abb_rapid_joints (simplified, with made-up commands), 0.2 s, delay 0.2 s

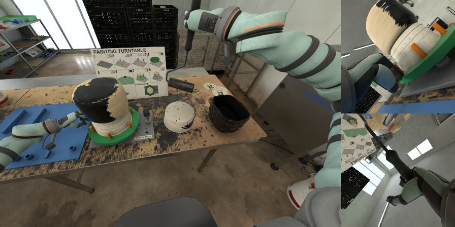R joints 78 78 -40 121 45 -36 -12, 563 -157 1309, 100 -3 5, 2 99 12, 9, tips 13 12 105, 16 34 55, 5 33 55. L joints 35 63 -33 75 -37 58 68, 560 289 919, 35 -62 -70, -35 61 -71, 0, tips 18 -37 68, 15 -39 104, 5 -36 62. Torso joints 238. Base. Head -11 40. Camera 144 -16 1362, 66 -14 -74, -19 -98 2
T_ROB_R: MoveAbsJ [78.3,78.0,-40.3,120.7,45.1,-35.6,-11.5], v10, fine, tool0;
T_ROB_R: g_MoveTo 9.3;
T_ROB_R: Set_thumb [12.5,11.9,104.6];
T_ROB_R: Set_index [16.4,34.4,55.3];
T_ROB_R: Set_middle [4.8,33.3,54.5];
T_ROB_L: MoveAbsJ [35.0,63.1,-33.2,74.7,-37.4,57.9,67.6], v10, fine, tool0;
T_ROB_L: g_MoveTo 0.0;
T_ROB_L: Set_thumb [17.8,-36.8,67.5];
T_ROB_L: Set_index [14.6,-38.7,104.0];
T_ROB_L: Set_middle [5.2,-36.1,62.5];
Set_torso [238.1];
Set_base [0.0,0.0,0.0];
Set_head [-10.9,40.1];

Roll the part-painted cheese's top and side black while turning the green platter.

T_ROB_R: MoveAbsJ [47.4,103.2,-23.2,125.8,29.6,-37.3,15.9], v800, fine, tool0;
T_ROB_R: g_MoveTo 12.2;
T_ROB_R: Set_thumb [12.6,12.1,104.6];
T_ROB_R: Set_index [16.7,37.6,53.0];
T_ROB_R: Set_middle [5.6,36.4,52.6];
T_ROB_L: MoveAbsJ [35.0,62.6,-33.5,74.0,-37.7,58.1,67.2], v20, fine, tool0;
T_ROB_L: Set_thumb [18.4,-37.2,68.3];
T_ROB_L: Set_index [14.8,-34.7,102.0];
T_ROB_L: Set_middle [5.2,-36.1,62.4];
Set_base [0.0,-0.2,0.0];
